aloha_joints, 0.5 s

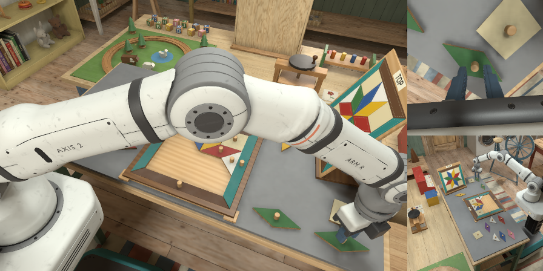R joints 72 64 60 0 56 -110, 274 -671 56, 0 0 -100, 61 -79 0, 24. Torso joints 542. Camera -98 -437 680, 66 21 -72, 30 -95 1
[1.263, 1.121, 1.044, 0.002, 0.978, -1.917, 0.22, 0.542]

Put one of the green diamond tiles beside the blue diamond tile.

[1.262, 1.152, 1.035, 0.002, 0.956, -1.917, 0.17, 0.542]
